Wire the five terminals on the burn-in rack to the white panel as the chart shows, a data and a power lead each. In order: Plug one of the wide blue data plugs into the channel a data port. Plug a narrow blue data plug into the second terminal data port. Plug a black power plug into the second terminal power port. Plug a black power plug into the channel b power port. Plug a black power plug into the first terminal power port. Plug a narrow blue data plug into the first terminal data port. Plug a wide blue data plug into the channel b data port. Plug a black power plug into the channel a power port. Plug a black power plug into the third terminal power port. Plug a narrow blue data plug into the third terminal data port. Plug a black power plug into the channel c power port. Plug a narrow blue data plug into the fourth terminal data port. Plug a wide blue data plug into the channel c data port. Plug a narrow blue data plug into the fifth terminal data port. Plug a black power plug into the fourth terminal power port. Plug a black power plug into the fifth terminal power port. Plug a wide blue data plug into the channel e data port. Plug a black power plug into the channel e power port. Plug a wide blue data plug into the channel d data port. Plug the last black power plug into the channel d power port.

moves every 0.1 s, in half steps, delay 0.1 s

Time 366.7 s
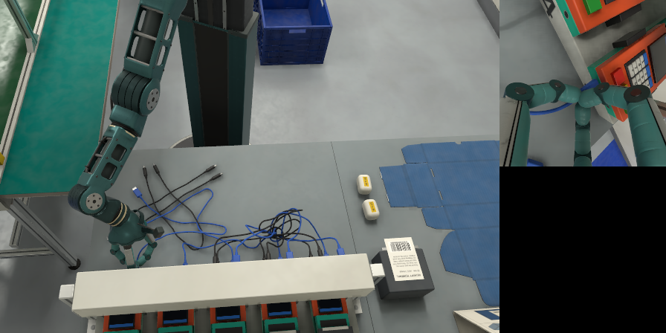C559 R436759330511582444423472443000t500489639i503502635m491505636e441681408

Rt500509494i495497496m508496496
Rt500510493i494496495m508495495
Rt500511492i493496493m509495493
R499502504i492496493m510494493
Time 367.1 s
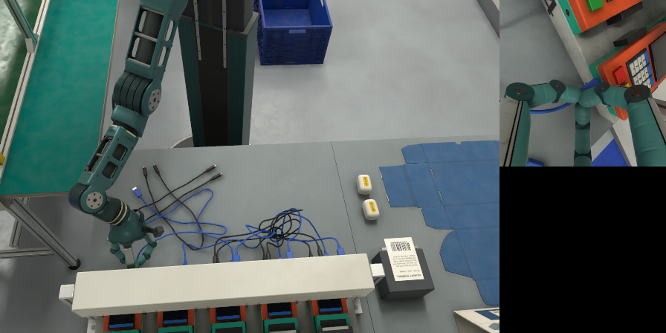C559 R436759330511582444423472443000t500489639i503502636m491505636e441681409

Rt500506494i498499496m505497496
R500500502t500496497i508505499m497502498
R499494506t500490498i515508501m491505501
R498486514t500488499i514508502m490506501
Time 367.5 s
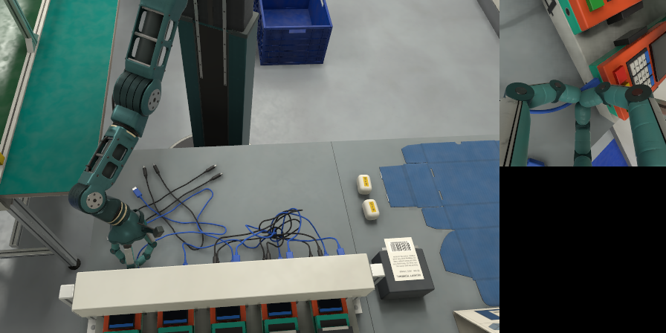C559 R436759330511582444423472443005t500488637i507504634m490506635e441682409

R499476522t500492500
R498468526
R499476518
hold
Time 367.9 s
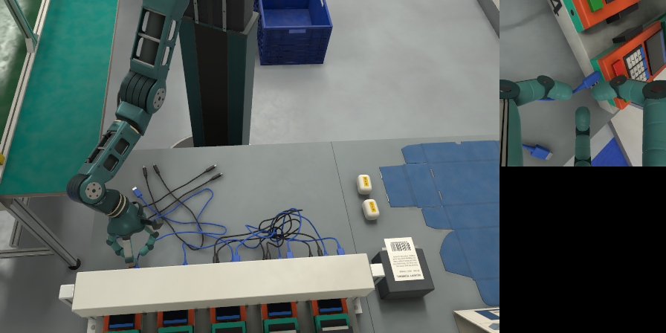C559 R436753335511582444422472443027t500478636i518511637m481511636e443688416

hold
hold
R500486516498500500500t500503500i498499500m502499500
R499472534496498501500t500502500i498499499m502499499
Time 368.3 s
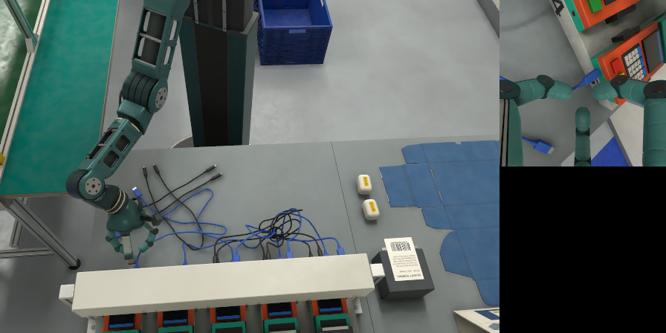C559 R436753335511582444423472443028t500478636i519511637m481511636e443689418

R500478540487494508500t500504498i494497497m505497497
R503490537480486515500t500500499i499500500m501500500
R505498535477480519500t500502499i496498498m503498499
R503500533477478521500t500500502i501501502m500500502
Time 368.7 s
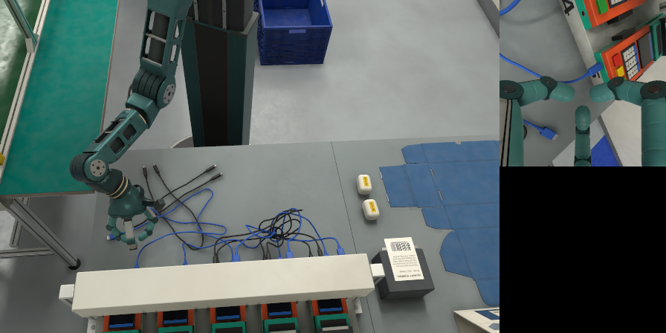C559 R436748343509577436429460442021t500481635i515509635m484509635e448697430

R503502531481476521500t500501500i498499499m502499499
R503502531483474522500t500500501i502501501m499500501
R503504531485474522500
R502504531487472520500i502501501
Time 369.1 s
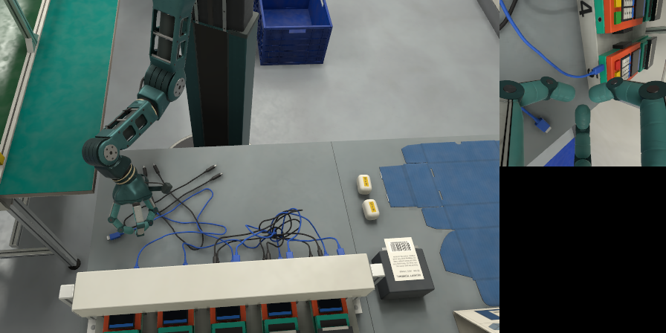C559 R437748350510568428448442437019t500481636i515509635m485509636e453702440

R502504529489472521500
R502506525489472521500
R502506525491470521500
R502506525493470519500
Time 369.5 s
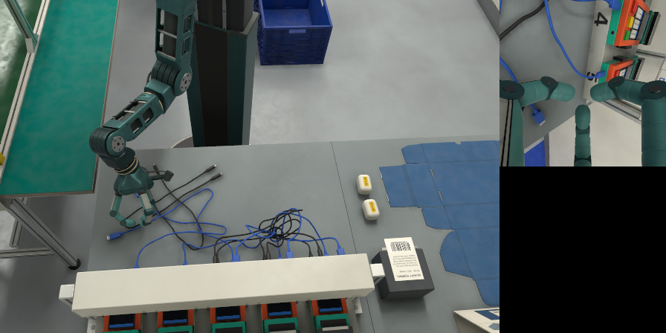C559 R438749356516564425472430434021t500481636i516509636m484509636e455703446

R503504523493470519500
R503504523495470519500
R503504521495470519500
R503504521497468520500
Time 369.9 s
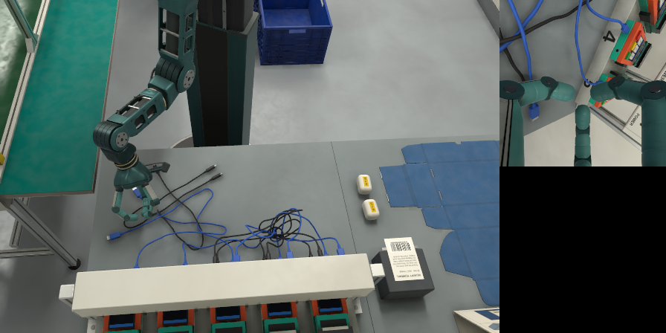C559 R438750361524564427498425434021t500481636i516509636m484509636e457704449

R501504520497468520500
R501504520497468520500
R501504518499468518500
R503504519499468518500
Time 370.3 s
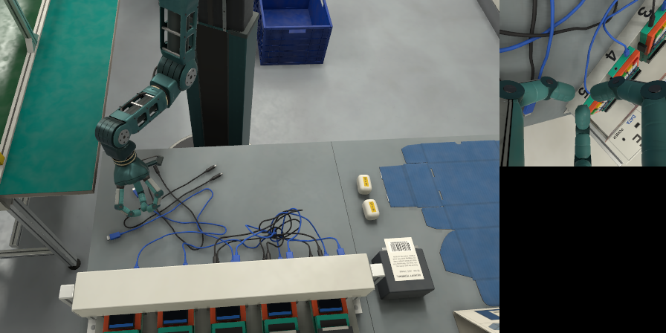C559 R439751365532566432525425439021t500481636i516509636m484509636e458705451

R504504517501468518500
R504504517501468518500
R502502516501468518500
R501504518501468518500
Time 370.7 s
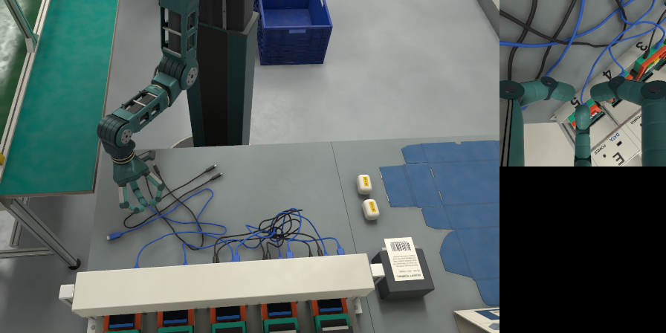C559 R440752369538571441548430447021t500481636i516509636m484509636e458705452

R502502516504468517500
R502502516504468517500
R502502514504468517500
R504504517506468517500
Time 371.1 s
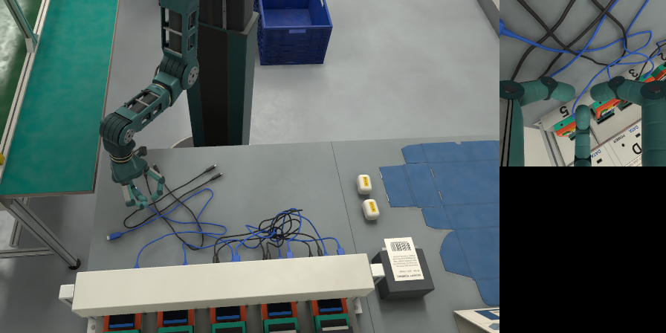C559 R440753374541578453568439460021t500481636i516509636m484509636e459705452

R504502515506466517500
R504502515506466515500
R502502514508468515500
R502504514508468515500
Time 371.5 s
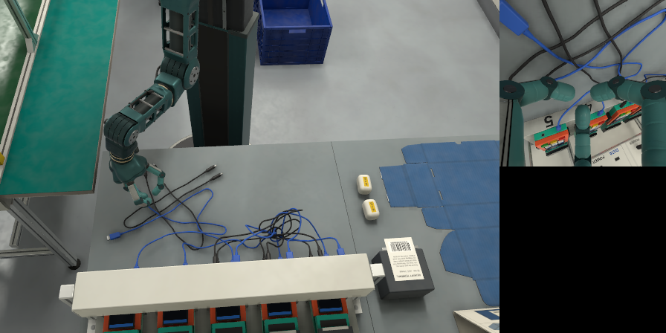C559 R441754377542584467583449476021t500481636i516509636m484509636e459705451

R504504515508466515500
R504502517508468515500
R504502517508468515500
R504502515510466514500
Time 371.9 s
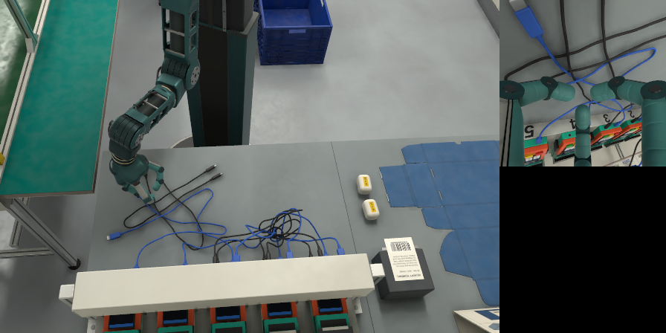C559 R441754381538591482592461495021t500481636i516509636m484509636e460705451

R504502515510468514500
R504504515510468514500
R504504515512468514500
R504504515512468514500
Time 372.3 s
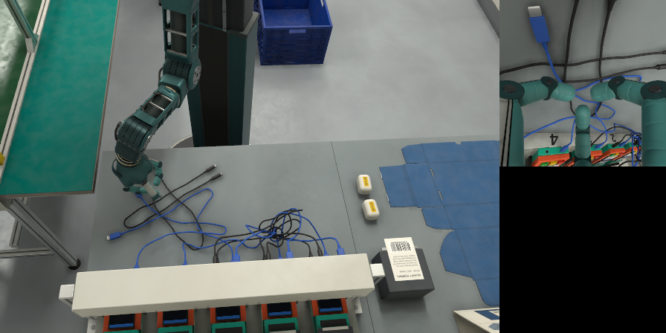C559 R442755384532595496594469513021t500481636i516509636m484509636e461705451

R504502515512468514500
R504504517512468512500
R506504515512468512500
R506504515514468512500
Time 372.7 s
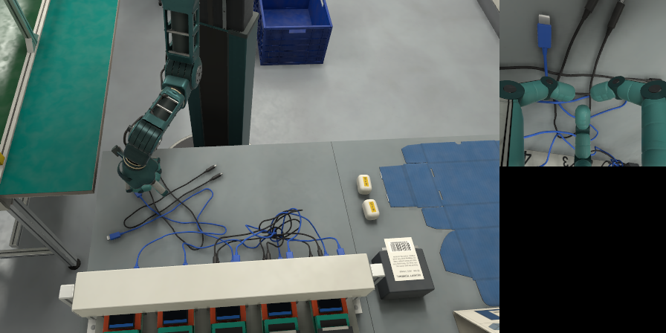C559 R442756389520597513591476535021t500481636i516509636m484509636e462705451

R506504517514468512500
R504504517514468512500
R506504517516468513500
R506504517516468513500
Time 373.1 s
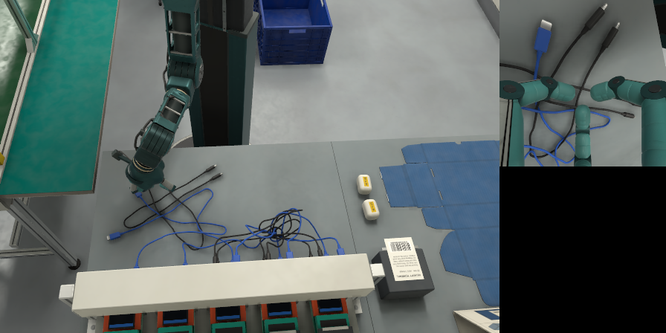C559 R443757392508596525583479552021t500481636i516509636m484509636e463705451

R506506517517468511500
R505506519517470511500
R505506519517470511500
R505506519517470511500
